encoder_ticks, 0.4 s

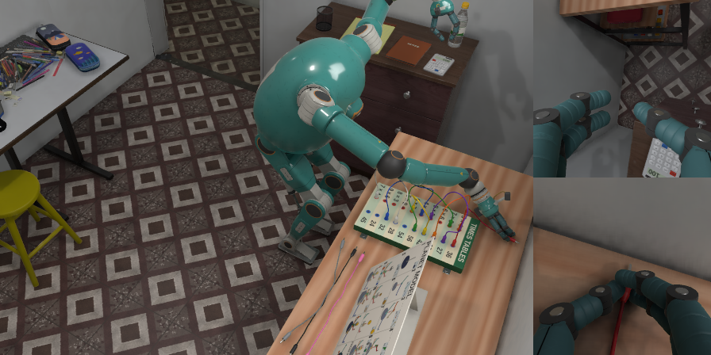R joints 103 41 -86 59 28 -53 147, 823 -210 776, 81 -25 -54, 4 -89 46, 0, tips 0 -6 143, 12 2 144, -12 13 148. L joints 150 132 -79 123 -63 94 -150, 366 403 1078, 46 -21 -86, -89 -6 -46, 22, tips 0 20 145, 12 -19 146, -12 -19 147. Torso joints 357. Base. Camera 627 -1576 2193, -33 61 -72, 88 48 0
3220,2518,1073,2720,2367,1443,3717,0,0,-6,143,12,2,144,-12,13,148,3755,3545,1146,3445,1327,3119,337,22,0,20,145,12,-19,146,-12,-19,147,357,0,0,2048

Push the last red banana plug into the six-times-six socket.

3336,2567,1064,2782,2545,1340,3458,0,0,3,139,12,-2,142,-12,-2,142,3755,3545,1145,3445,1327,3119,337,22,0,20,146,12,-18,146,-12,-19,147,357,0,0,2048
